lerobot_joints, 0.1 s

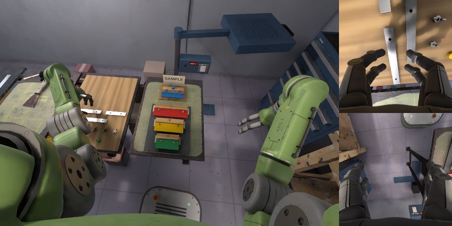R joints 18 -31 96 51 111 158 3, 434 -310 204, 0 0 -100, 0 100 0, 126, tips 18 -74 147, 18 74 147, -18 74 147, -18 -74 147. L joints 42 27 39 25 37 -112 -9, 491 563 67, -1 -1 -100, -100 7 1, 43, tips 18 29 146, 18 -29 147, -18 -29 147, -18 29 146. Torso joints 748. Base. Camera 101 13 780, 52 9 -85, 17 -99 0
{"right_j1.pos": 17.9, "right_j2.pos": -31.4, "right_j3.pos": 96.4, "right_j4.pos": 51.5, "right_j5.pos": 111.1, "right_j6.pos": 158.2, "right_j7.pos": 3.2, "right_grip.pos": 100, "right_thumb_x.pos": 18.4, "right_thumb_y.pos": -73.8, "right_thumb_z.pos": 146.7, "right_index_x.pos": 18.4, "right_index_y.pos": 73.7, "right_index_z.pos": 146.7, "right_middle_x.pos": -18.4, "right_middle_y.pos": 73.7, "right_middle_z.pos": 146.7, "right_ring_x.pos": -18.4, "right_ring_y.pos": -73.7, "right_ring_z.pos": 146.7, "left_j1.pos": 41.8, "left_j2.pos": 27.1, "left_j3.pos": 38.9, "left_j4.pos": 25.3, "left_j5.pos": 36.9, "left_j6.pos": -112.1, "left_j7.pos": -9.0, "left_grip.pos": 34, "left_thumb_x.pos": 18.3, "left_thumb_y.pos": 29.5, "left_thumb_z.pos": 146.2, "left_index_x.pos": 18.4, "left_index_y.pos": -29.1, "left_index_z.pos": 146.5, "left_middle_x.pos": -18.4, "left_middle_y.pos": -29.0, "left_middle_z.pos": 146.8, "left_ring_x.pos": -18.4, "left_ring_y.pos": 29.4, "left_ring_z.pos": 146.4, "t1.pos": 748.0, "forward.pos": 0.0, "left.pos": 0.0, "turn_left.pos": 0.0}

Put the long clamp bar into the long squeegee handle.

{"right_j1.pos": 17.9, "right_j2.pos": -31.4, "right_j3.pos": 96.5, "right_j4.pos": 51.4, "right_j5.pos": 111.1, "right_j6.pos": 158.2, "right_j7.pos": 3.2, "right_grip.pos": 100, "right_thumb_x.pos": 18.4, "right_thumb_y.pos": -73.8, "right_thumb_z.pos": 146.7, "right_index_x.pos": 18.4, "right_index_y.pos": 73.6, "right_index_z.pos": 146.7, "right_middle_x.pos": -18.4, "right_middle_y.pos": 73.6, "right_middle_z.pos": 146.7, "right_ring_x.pos": -18.4, "right_ring_y.pos": -73.6, "right_ring_z.pos": 146.7, "left_j1.pos": 43.3, "left_j2.pos": 36.4, "left_j3.pos": 30.0, "left_j4.pos": 21.1, "left_j5.pos": 33.7, "left_j6.pos": -106.0, "left_j7.pos": -7.1, "left_grip.pos": 34, "left_thumb_x.pos": 18.3, "left_thumb_y.pos": 29.5, "left_thumb_z.pos": 146.2, "left_index_x.pos": 18.4, "left_index_y.pos": -29.6, "left_index_z.pos": 146.2, "left_middle_x.pos": -18.4, "left_middle_y.pos": -28.7, "left_middle_z.pos": 146.4, "left_ring_x.pos": -18.4, "left_ring_y.pos": 29.8, "left_ring_z.pos": 146.4, "t1.pos": 748.0, "forward.pos": 0.1, "left.pos": 0.2, "turn_left.pos": 0.0}
